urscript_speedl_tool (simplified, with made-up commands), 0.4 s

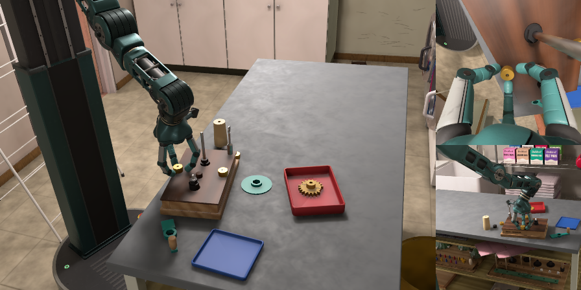R -155 679 1012, 1 100 0, 41 0 -91, 33, tips 0 -25 152, 22 12 152, -21 12 152. Base. Camera 747, -4 52 85, 100 7 0

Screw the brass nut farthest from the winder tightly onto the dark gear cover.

speedl(in_tool([0.000, 0.001, 0.001, 0.00, 0.00, -2.06]), a=5)
rq_move(198)
set_thumb([0.000, 0.000, 0.000])
set_index([0.000, 0.000, 0.000])
set_middle([0.000, 0.000, 0.000])
set_base([0.000, 0.000, 0.000])
